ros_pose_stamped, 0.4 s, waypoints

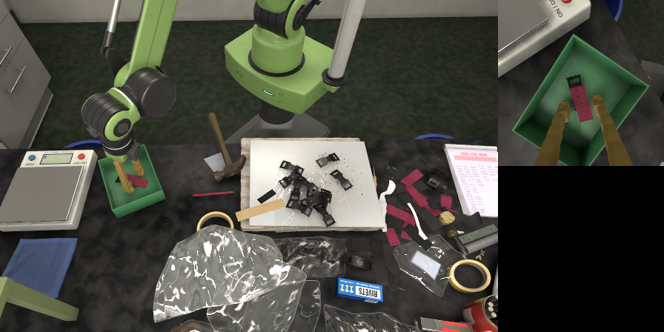R 694 43 772, 5 -9 -100, -90 -43 0, 41. Camera 814 579 1510, -41 -38 -83, -68 73 1
pose: {position: {x: 0.6941, y: 0.0432, z: 0.7722}, orientation: {x: 0.844, y: -0.534, z: 0.043, w: 0.025}}
gripper: {position: 0.0407}

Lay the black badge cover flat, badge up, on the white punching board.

pose: {position: {x: 0.6919, y: 0.0492, z: 0.8292}, orientation: {x: 0.844, y: -0.534, z: 0.042, w: 0.025}}
gripper: {position: 0.0439}
